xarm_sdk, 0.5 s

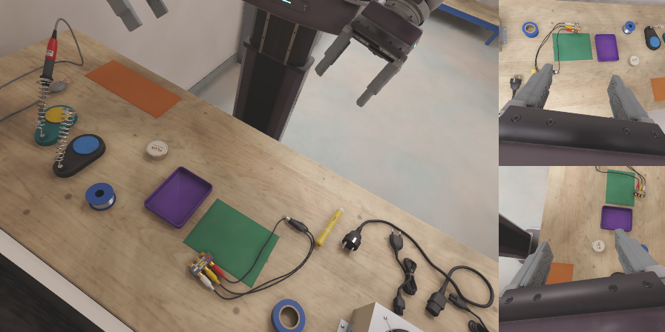R 352 -111 298, -2 66 -75, 96 23 18, 89. L 301 269 318, 65 -20 -73, -25 -97 5, 79. Camera 749 288 588, -58 -17 -79, -50 85 18
right.set_servo_cartesian([352.3, -110.8, 297.8, 166.8, -39.5, 111.8])
right.set_gripper_position(805)
left.set_servo_cartesian([301.4, 268.6, 318.5, 176.4, -42.8, -12.0])
left.set_gripper_position(718)

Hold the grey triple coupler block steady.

right.set_servo_cartesian([373.3, -85.1, 262.4, 151.4, -30.5, 130.8])
right.set_gripper_position(398)
left.set_servo_cartesian([369.6, 251.6, 272.3, 185.7, -32.8, -37.0])
left.set_gripper_position(669)
